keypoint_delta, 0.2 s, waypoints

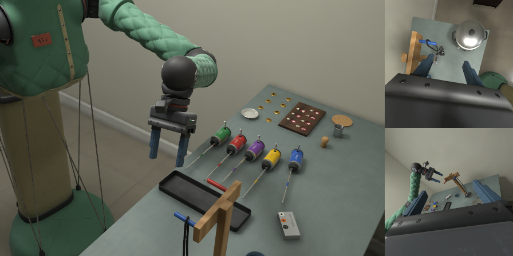R -461 671 788, 99 7 -8, -10 43 -90, 110. L -23 749 892, -11 88 -45, -82 17 55, 70. Camera 2051, 3 59 81, 100 -5 0

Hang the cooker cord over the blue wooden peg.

R500500500501500499500501500 L494496507499500501498501499
